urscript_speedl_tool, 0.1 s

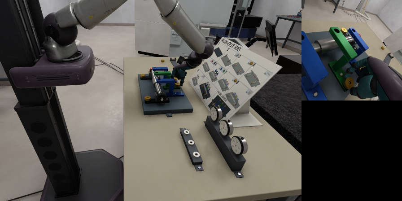R 160 418 812, 0 100 -1, -54 1 84, 1, tips 1 36 124, 31 61 125, 7 44 77, -10 41 68, -21 39 62. Base. Camera 1331, 2 55 84, 100 -4 0

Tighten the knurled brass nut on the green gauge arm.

speedl(in_tool([0.000, 0.000, 0.000, 0.00, 0.00, 0.00]), a=5)
rq_move(255)
set_thumb([0.030, -0.050, 0.010])
set_index([0.002, 0.033, 0.008])
set_middle([0.000, 0.000, 0.000])
set_ring([0.000, 0.000, 0.000])
set_little([0.000, 0.000, 0.000])
set_base([0.000, 0.000, 0.00])
